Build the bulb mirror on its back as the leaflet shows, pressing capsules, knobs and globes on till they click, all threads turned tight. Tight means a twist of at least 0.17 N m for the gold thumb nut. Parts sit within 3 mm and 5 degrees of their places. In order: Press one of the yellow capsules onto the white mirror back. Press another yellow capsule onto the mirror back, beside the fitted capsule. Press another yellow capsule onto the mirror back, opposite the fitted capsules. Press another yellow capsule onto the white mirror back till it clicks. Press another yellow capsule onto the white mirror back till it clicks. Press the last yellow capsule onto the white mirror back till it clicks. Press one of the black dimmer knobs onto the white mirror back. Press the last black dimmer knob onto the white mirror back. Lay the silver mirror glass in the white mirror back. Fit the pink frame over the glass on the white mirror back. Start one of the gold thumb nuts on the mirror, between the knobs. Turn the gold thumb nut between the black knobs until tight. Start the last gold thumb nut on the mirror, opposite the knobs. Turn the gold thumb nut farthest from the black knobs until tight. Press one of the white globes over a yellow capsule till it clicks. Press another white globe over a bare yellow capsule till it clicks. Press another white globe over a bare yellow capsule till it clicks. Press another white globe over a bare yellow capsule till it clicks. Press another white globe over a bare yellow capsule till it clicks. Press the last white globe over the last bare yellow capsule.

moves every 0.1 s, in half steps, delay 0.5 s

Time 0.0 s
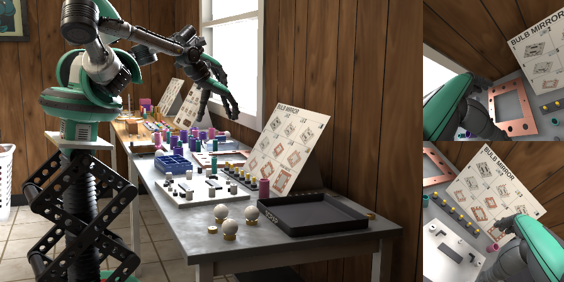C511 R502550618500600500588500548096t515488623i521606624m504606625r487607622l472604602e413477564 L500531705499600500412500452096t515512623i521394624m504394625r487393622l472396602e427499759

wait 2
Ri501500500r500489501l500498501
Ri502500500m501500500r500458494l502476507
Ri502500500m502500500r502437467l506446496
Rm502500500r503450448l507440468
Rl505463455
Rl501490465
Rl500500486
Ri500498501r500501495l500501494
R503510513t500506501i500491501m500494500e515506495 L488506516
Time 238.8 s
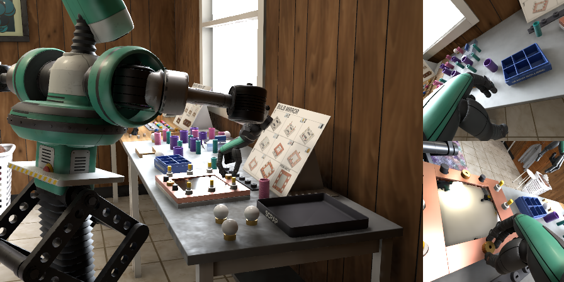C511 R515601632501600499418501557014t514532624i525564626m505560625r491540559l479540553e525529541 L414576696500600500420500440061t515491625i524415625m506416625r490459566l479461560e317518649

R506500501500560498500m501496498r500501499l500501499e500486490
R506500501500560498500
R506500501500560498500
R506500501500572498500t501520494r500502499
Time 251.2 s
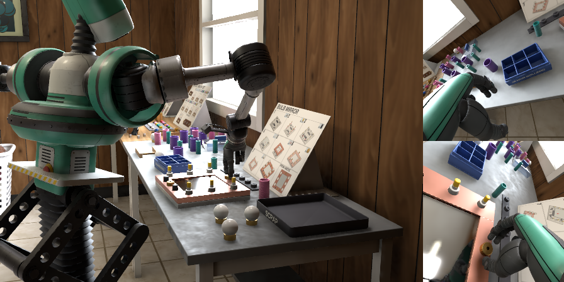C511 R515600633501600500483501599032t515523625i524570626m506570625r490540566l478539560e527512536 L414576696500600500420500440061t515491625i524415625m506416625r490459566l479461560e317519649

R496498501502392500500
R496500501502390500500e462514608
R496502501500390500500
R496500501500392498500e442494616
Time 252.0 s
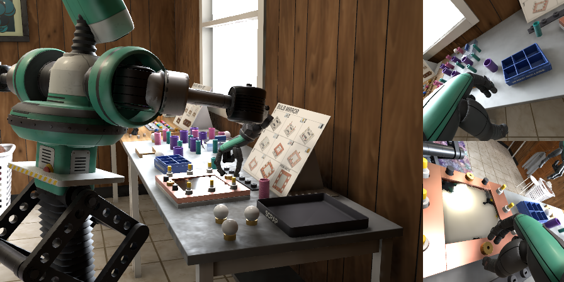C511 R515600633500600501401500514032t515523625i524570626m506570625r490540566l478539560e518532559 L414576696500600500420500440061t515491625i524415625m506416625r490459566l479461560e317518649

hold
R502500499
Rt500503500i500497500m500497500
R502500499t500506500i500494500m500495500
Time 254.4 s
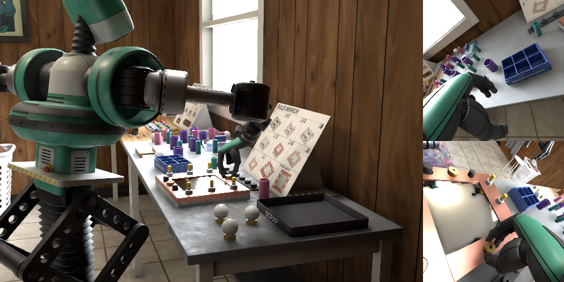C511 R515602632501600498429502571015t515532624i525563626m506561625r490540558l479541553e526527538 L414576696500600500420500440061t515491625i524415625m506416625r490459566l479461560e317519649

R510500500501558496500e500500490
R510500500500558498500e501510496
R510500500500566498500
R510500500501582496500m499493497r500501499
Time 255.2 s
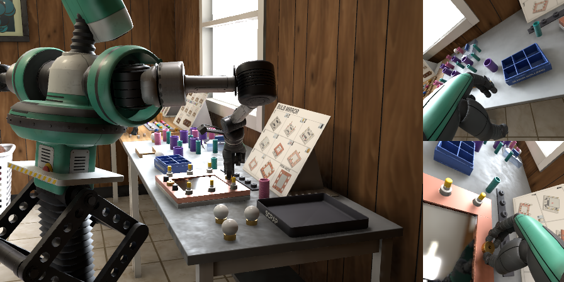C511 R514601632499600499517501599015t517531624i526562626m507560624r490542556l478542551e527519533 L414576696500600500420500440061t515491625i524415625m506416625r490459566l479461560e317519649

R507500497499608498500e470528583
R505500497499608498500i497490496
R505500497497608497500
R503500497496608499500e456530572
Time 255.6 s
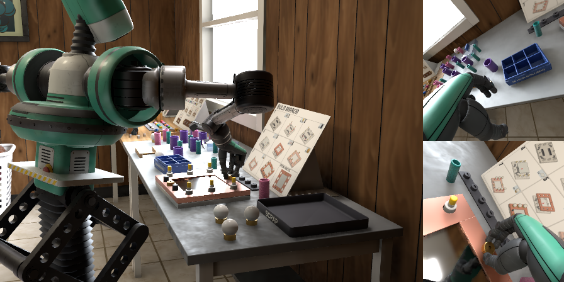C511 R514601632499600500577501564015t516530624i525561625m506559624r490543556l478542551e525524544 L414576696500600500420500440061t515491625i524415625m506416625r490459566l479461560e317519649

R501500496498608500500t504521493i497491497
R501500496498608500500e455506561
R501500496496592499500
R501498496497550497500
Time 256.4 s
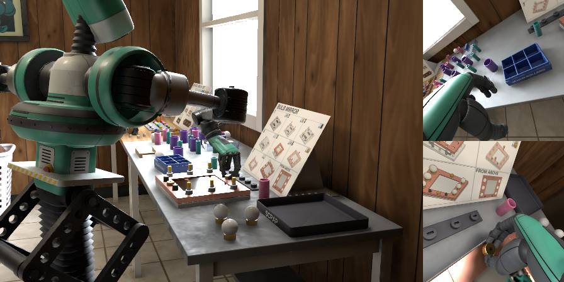C511 R515601632500600501564500423016t513529624i524560625m506560625r490543556l478542551e509534572 L414576696500600500420500440061t515491625i524415625m506416625r490459566l479461560e317518649

R502498499t500502500i500499500m500499500
Rt499499500i500501500m500501500
R502494500t500499500i500502500m500502500
R500492500500484500500t500499500i500502500m500502500e509482496
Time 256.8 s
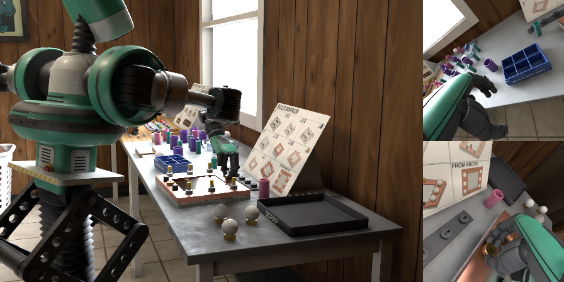C511 R515601632500600500553500415016t513529624i524561625m506559625r490543556l478542551e508534573 L414576696500600500420500440061t515491625i524415625m506416625r490459566l479461560e317518649

R502494500500442498500t500499499i500503500m500503500e526458484
R502498499500408498500t501495499i500507500m500508500r500498502l500499502
R502498499500394500500r500499503l500499503e540458452
R504498499500392500500t501497500r500498507l501498506
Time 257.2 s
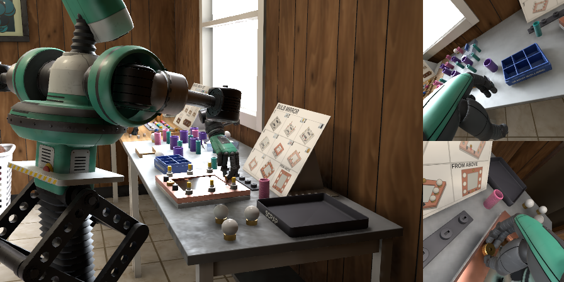C511 R515601632501600500553499415019t513527625i524562625m506560625r490543556l478542551e508534573 L414576696500600500420500440061t515491625i524415625m506416625r490459566l479461560e317518649

R504500499500392500500t501501500l500499504
R502502500500392500500r500499503
R503498503500392500500r500500502l500500502
R504498501500394500500r500500502e530476417
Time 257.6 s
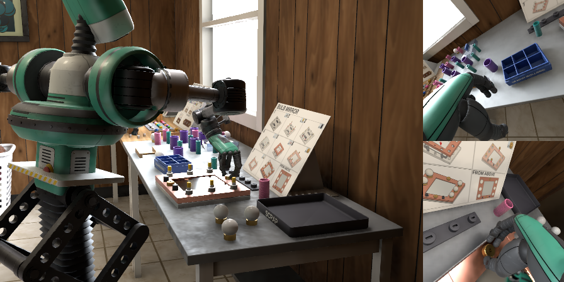C511 R515601632501600500586499449028t514523624i524567625m506567625r490542557l478541552e515526567 L414576696500600500420500440061t515491625i524415625m506416625r490459566l479461560e317519649

R504498501500394500500
R504498501500396502500r500500502l500500502e515478427
R503498503501402502500
R503498503501408502500e502468472
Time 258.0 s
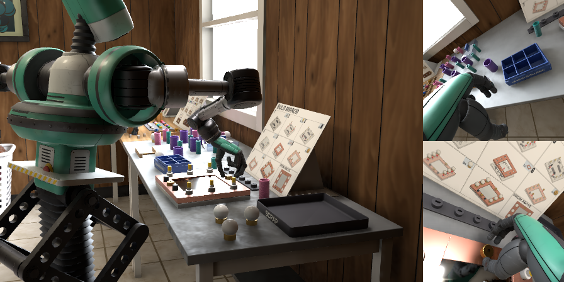C511 R515601632501600499596499527032t515523624i524570625m506570625r490540563l478540556e523520551 L414576696500600500420500440061t515491625i524415625m506416625r490459566l479461560e317518649

R501500502501424502500l501499501
R503496505501442502500
R503498503500450502500
R503498503500450500500
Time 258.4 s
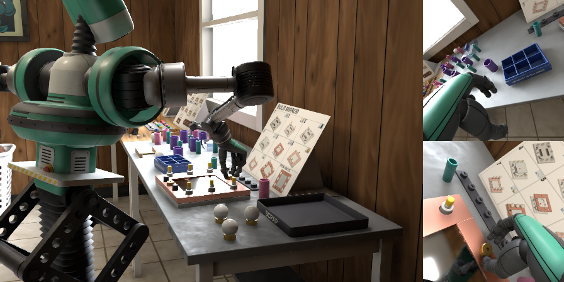C511 R515600632501600498549501587031t515523624i524570625m506570625r490540565l478540559e527515537 L414576696500600500420500440061t515491625i524415625m506416625r490459566l479461560e317518649

R500498502500446500500e505554487
R498498500500438502500e504582482
R500500498501434502500e499582496
R500498500501426502500
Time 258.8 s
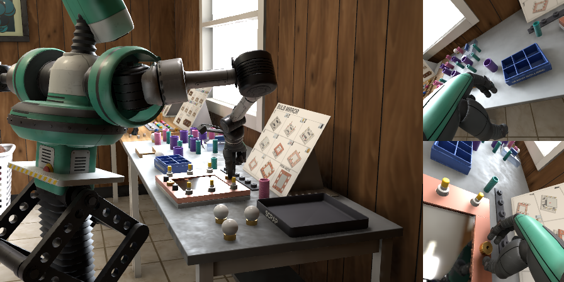C511 R515601632501600499499501600031t515523624i524570625m506570625r490540566l479539560e526510537 L414576696500600500420500440061t515491625i524415625m506416625r490459566l479461560e317519649

R498500500501410502500
R496498501502398500500
R496500501500392500500e471518600
R496500501500390500500
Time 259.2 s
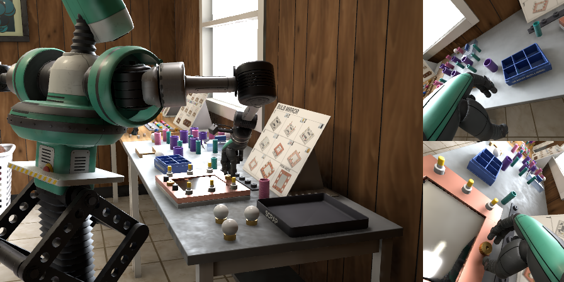C511 R515600633501600499458502591031t515523624i524570625m506570625r490540566l479539560e527523535 L414576696500600500420500440061t515491625i524415625m506416625r490459566l479461560e317518649

R496498501500390500500
R496502501500392498500e436494615
R496506499499392498500
R498504500499408496500
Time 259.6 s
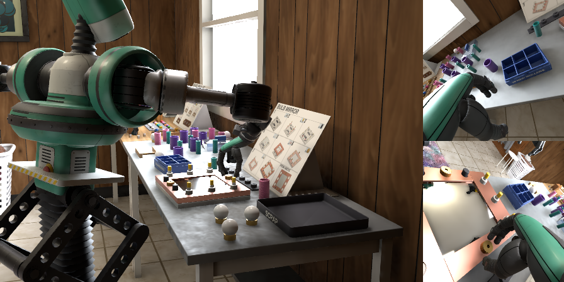C511 R515601632501600500411501545031t515523624i524570625m506570625r490540566l479539560e523531549 L414576696500600500420500440061t515491625i524415625m506416625r490459566l479461560e317519649

R500502500499448498500
hold
hold
hold
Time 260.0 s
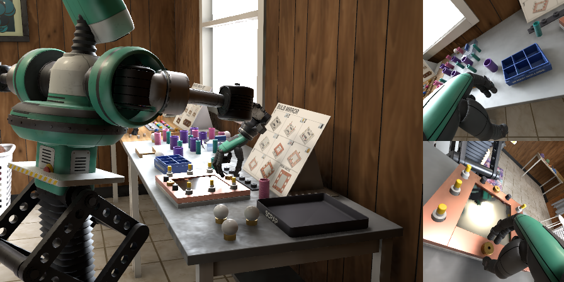C511 R515601633499600501406500467031t515523624i524570625m506570625r490540566l479539560e510531572 L414576696500600500420500440061t515491625i524415625m506416625r490459566l479461560e317518649

hold
R499500498500498498500i500498500m500499500
Rt500504500i500495500m500496500
Ri500495500
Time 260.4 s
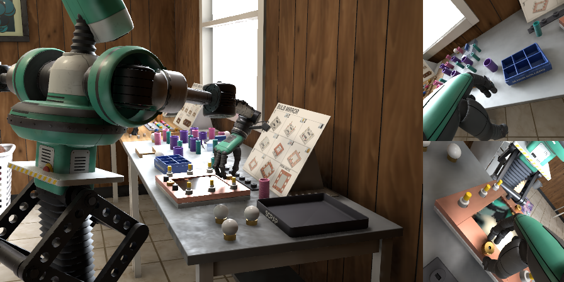C511 R515601633499600500421500438031t515523624i524570625m506570625r490540566l479539560e505532577 L414576696500600500420500440061t515491625i524415625m506416625r490459566l479461560e317519649

Ri500495500m500496500
Rt500503500i500495500m500496500
R498498500500502500500i500495500m500496501
R500498500500510500500t500503500i499500499m500496500
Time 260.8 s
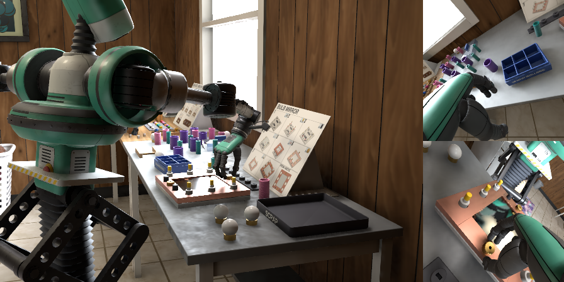C511 R515601632501600500422500437030t515524624i524569625m506569625r490540566l479539560e506532577 L414576696500600500420500440061t515491625i524415625m506416625r490459566l479461560e317519649

R502498500500524500500t500498500i499500499m500495500
R502500500500556500500t500501500i499497499m500499499e536496459
R504500499498588500500t501508498i499492499m500496498r500500499l500501499
R504498499500606500500t502516496i499489498m500493497r500500497l500500497
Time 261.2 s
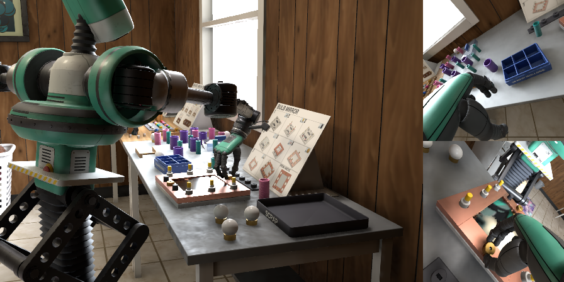C511 R515601632501600500422500438020t515528624i524563626m506563625r490540566l479539560e506531576 L414576696500600500420500440061t515491625i524415625m506416625r490459566l479461560e317519649

R506498501500610500500t502519494i498488496m500490495l501500497e560492391
R506498501500610500500t502517495i498488496m500490496r500500497l501500497
R506498499502610499500t502517495i497487496m500490496r500500497l501501497
R508498500502610499500e530474398
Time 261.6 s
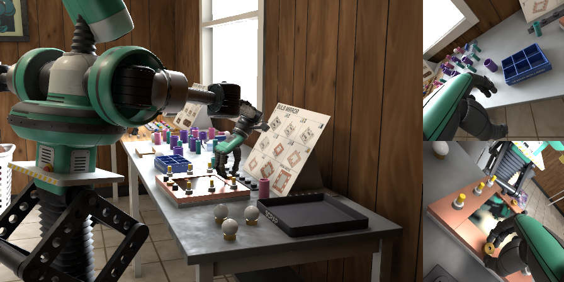C511 R515601632501600500407501464020t515528624i524563625m506562626r490540566l479539560e513531568 L414576696500600500420500440061t515491625i524415625m506416625r490459566l479461560e317519649

R508498500502608499500r500500497l500500498e520454423
R508500500502590499500l500500498e512448449
R508500500502568499500i497486495r499501497l500500498e506452475
R508500500500558498500
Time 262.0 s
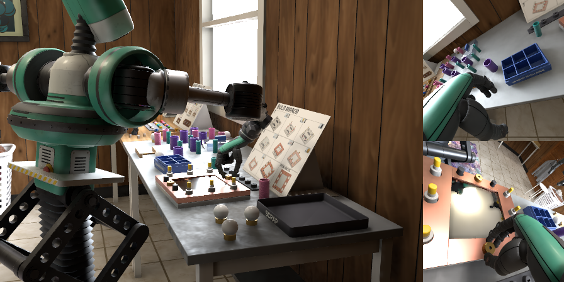C511 R515602632502600498409502541016t515531624i525562626m506561625r491540562l479539556e524530546 L414576696500600500420500440061t515491625i524415625m506416625r490459566l479461560e317519649

R509500498500558498500t500517494l500501498e501468496
R509500498500558498500e501492488
R509502498500558498500t499518494r500501499l500501499e502522484
R509502498500558498500e500542482
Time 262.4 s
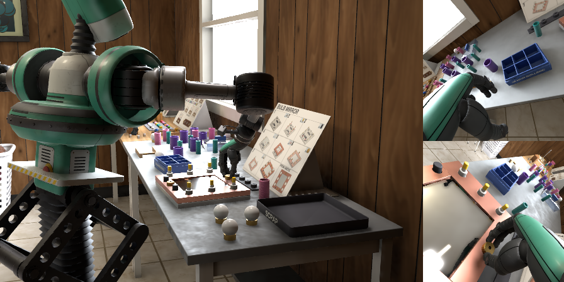C511 R514601632501600499457501591016t517530624i524562626m507560625r491540559l479540553e527520535 L414576696500600500420500440061t515491625i524415625m506416625r490459566l479461560e317519649

R509502498500566498500e499558487
R509502496500588498500m499492497r500501499l500501500e495562505
R509500496500588498500
R509500498501552496500
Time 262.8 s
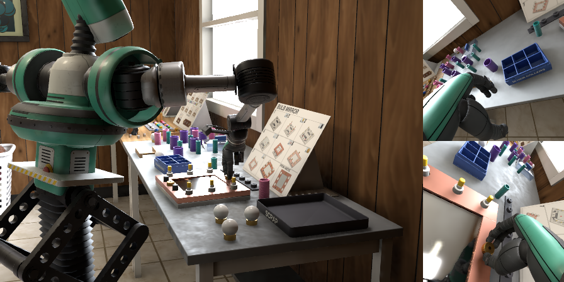C511 R514601632500600499503501600016t517530624i524562626m507560625r490541557l479541551e527518533 L414576696500600500420500440061t515491625i524415625m506416625r490459566l479461560e317519649

R511500498501518496500
Ri498489496m500494497r500501500
hold
Rt500512497i499493498m500496498
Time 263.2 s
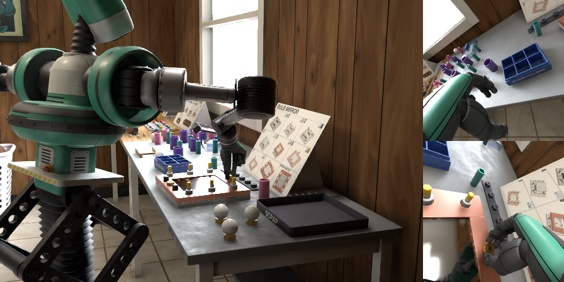C511 R514601632500600500549500587016t516530624i524561626m506560625r490542556l478542551e526529533 L414576696500600500420500440061t515491625i524415625m506416625r490459566l479461560e317519649

Rt500502500i499499500m500499500r500499500
Rt500499500i499501500m500501500
R507502497498500500500t500499500i499502500m500502500
R505502497t499499499i500502499m500503500
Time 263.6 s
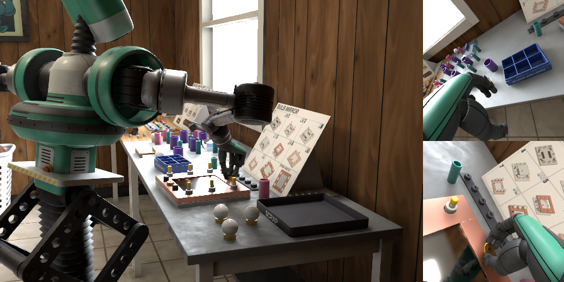C511 R514601632501600501561499579016t515529624i524560625m506559625r490543556l478542551e526530535 L414576696500600500420500440061t515491625i524415625m506416625r490459566l479461560e317519649

Rt499499499i500502499m500503500
Rt499495500i500507500m500509500r500499502l500499502
Rr500497503
Rt500498500r500499506l501498505
Rt500502500l500499504
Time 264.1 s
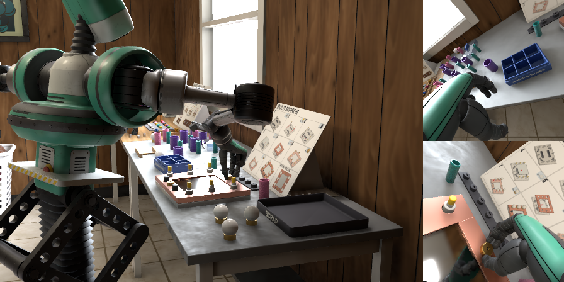C511 R515601632501600500561500579021t516526625i524563626m506560625r490542556l478542551e526530534 L414576696500600500420500440061t515491625i524415625m506416625r490459566l479461560e317519649

Rr500499503l500500503
Rr500500502l500500502
Rr500500502
Rr500500502
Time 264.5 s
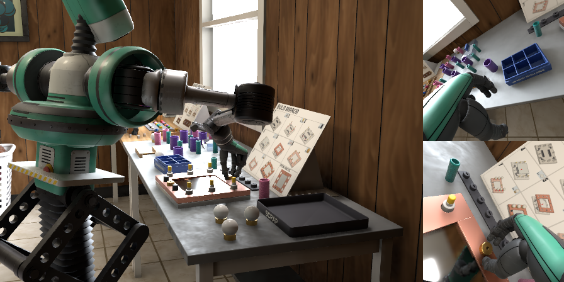C511 R515601632501600500561500579032t515521624i524569625m506569625r490540559l478541553e526530534 L414576696500600500420500440061t515491625i524415625m506416625r490459566l479461560e317519649

Rr500500502l500500501
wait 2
R494498501l501499501
R489498502501502502500
R489500502
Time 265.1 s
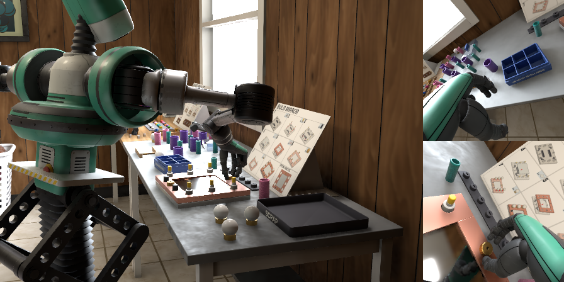C511 R515601632501600500561500579031t515524624i524570626m506569625r490540565l478540558e526530534 L414576696500600500420500440061t515491625i524415625m506416625r490459566l479461560e317519649

R496500501
hold
hold
Rt500503500i500497500m500498500
Rt500505500i500495500m500496500
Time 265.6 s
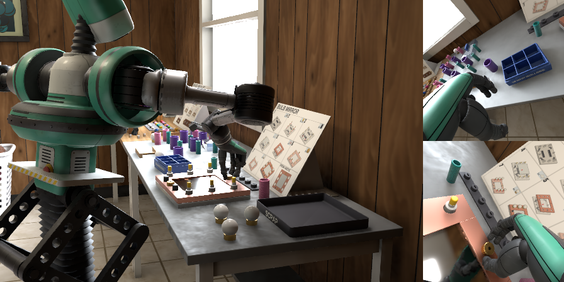C511 R514601632500600500562500578031t515524624i524570626m506569625r490540566l479539559e526530535 L414576696500600500420500440061t515491625i524415625m506416625r490459566l479461560e317519649

Ri500494500m500496500
Rt500504500i500494500m500496500
Rt500504500i500494500m500496500
Rt500499500i500494500m500496500
Ri500499499m500495500
Rt500502499i499497499m501500500
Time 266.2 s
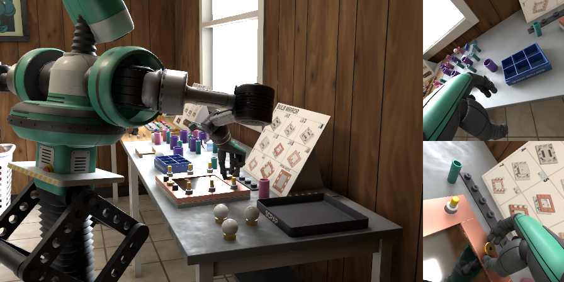C511 R514601632500600500562500578024t515527624i524566626m506567625r490540566l479539559e526530535 L414576696500600500420500440061t515491625i524415625m506416625r490459566l479461560e317519649

Rt501513497i499493498m500497498r500500499l500500499
Rt501520495i498489497m499493497r500500497l500500497
Ri498488496m499492496l501500497
Rr500500497
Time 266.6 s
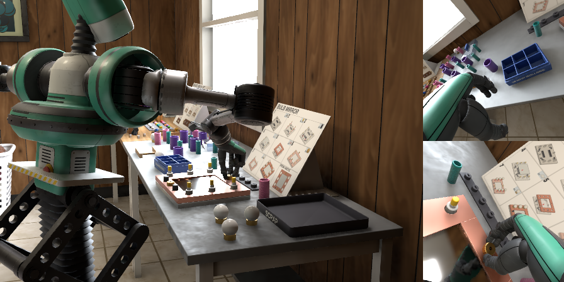C511 R514601632500600500562500578020t515527625i524562626m506562626r490540566l479539559e526530535 L414576696500600500420500440061t515491625i524415625m506416625r490459566l479461560e317519649

Rm500492497r500500497l501501498
Rt502518494m500493497l500500498
Rr500500497l500500498
R500498500500508500500r500500497l500500498
R500500498500520500500
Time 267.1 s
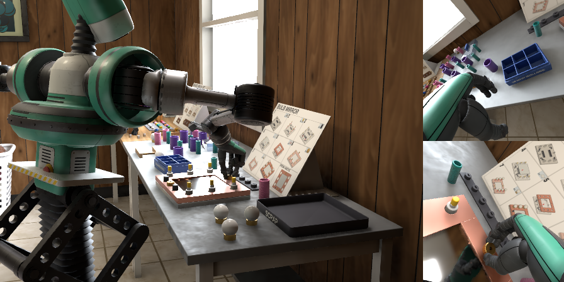C511 R514601632500600500562500578016t515530624i524561626m506561624r491540563l479539556e526530535 L414576696500600500420500440061t515491625i524415625m506416625r490459566l479461560e317519649

R499500498500546500500r499501498l500501498
R499500498498574500500e487516556
R497500497498588500500
R497500497498584500500t504519493i497487495m499491496r500501499l500501499
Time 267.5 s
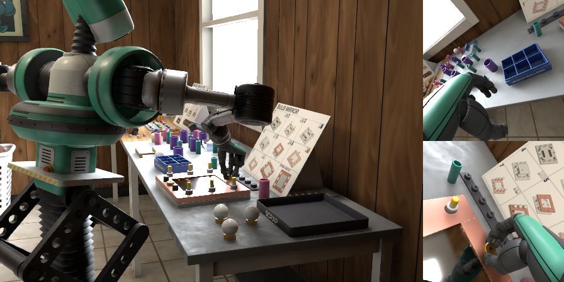C511 R514601632500600500564500577016t515530624i525561626m506561625r491540559l479539554e526530535 L414576696500600500420500440061t515491625i524415625m506416625r490459566l479461560e317519649

R497500497498552500500t505518495i497487496
Rt506520493i497486495m500489495r500502499l500501499
Rt507522492i496485495m500488495
Rt507524492i496484494m500487495
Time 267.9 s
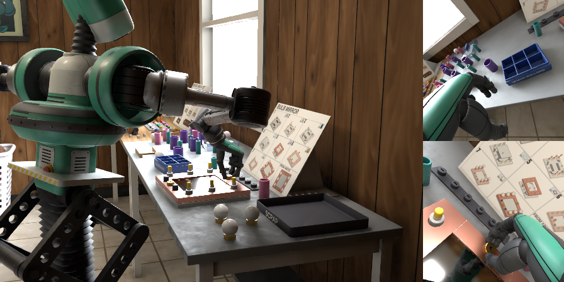C511 R514601632500600501592500539016t513531624i525561626m506562625r490540557l479540552e523534545 L414576696500600500420500440061t515491625i524415625m506416625r490459566l479461560e317519649

R497500495500506500500t507523492r500501499
R497500495500528502500t508523492e491502521
R497500495498550501500
R495500497498562501500
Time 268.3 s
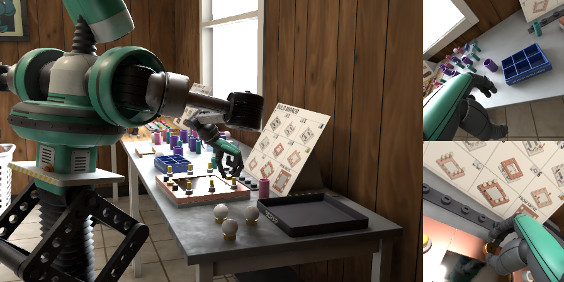C511 R514601632500600500599500517015t512531624i525561626m507562625r490542556l478542551e521536551 L414576696500600500420500440061t515491625i524415625m506416625r490459566l479461560e317519649

R495500497498562501500
R493500494498540501500
Rt510523492m498486494
hold
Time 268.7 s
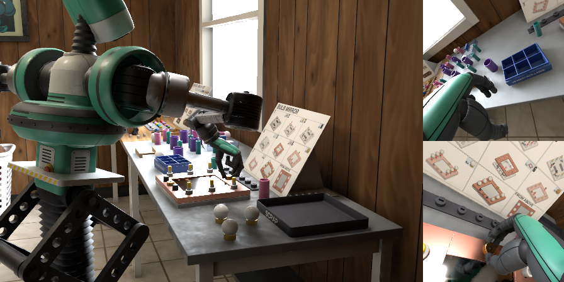C511 R514601632500600501600500498015t513531624i526561626m507562625r490543556l478542551e519537555 L414576696500600500420500440061t515491625i524415625m506416625r490459566l479461560e317519649

Rt512523491
R495500497500504502500e499494504
R495500497500528502500e493482523
R494500499500552502500e485474540
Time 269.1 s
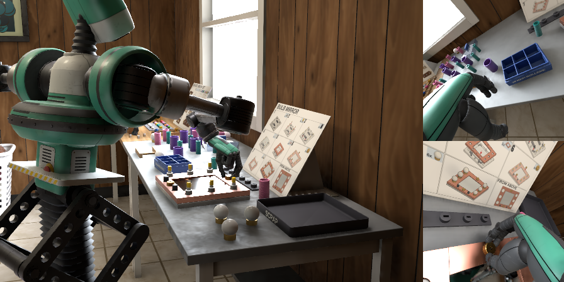C511 R514601632500600500595500469015t511532624i526560626m507563626r490543556l478542551e515540561 L415576697500600500420500440061t515491625i524415625m506416625r490459566l479461560e317519649

R494500501500564500500t512523491i494481492m500489494e479470546
R495498503500562500500i494479492m500492496e477472544
R495498503500538502500t513522492i495480493
R499496506500514502500i496477491m500498500
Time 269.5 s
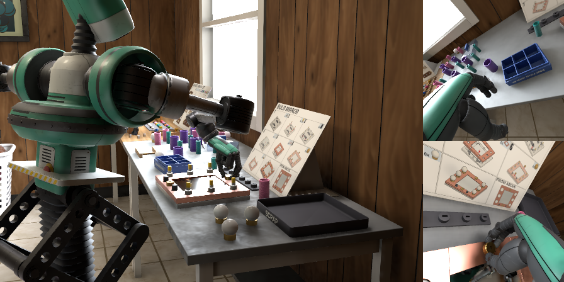C511 R514601632500600500592500461014t512532624i526562626m505561625r490543556l478542551e515538562 L414576696500600500420500440061t515491625i524415625m506416625r490459566l479461560e317518649

hold
Rt513520492i495475490m501500500
Rt510515495i497481494
Rt504505499i499493499m500499500e501488502
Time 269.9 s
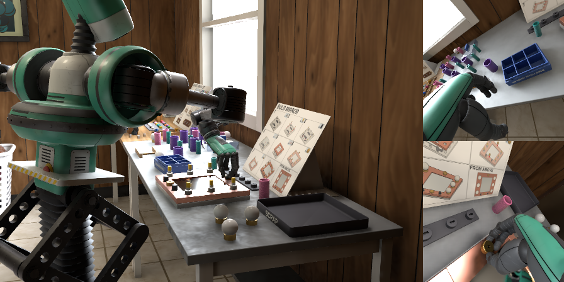C511 R513601631501600499569499428010t513535623i525564627m505554622r490543556l478542551e511534570 L414576696500600500420500440061t515491625i524415625m506416625r490459566l479461560e317518649

Rt500499500i501500500m499500500
Rt500499500i500501500m499501500
Rt501498500i500501499m500502500
Rt501498500i499501499m500503500
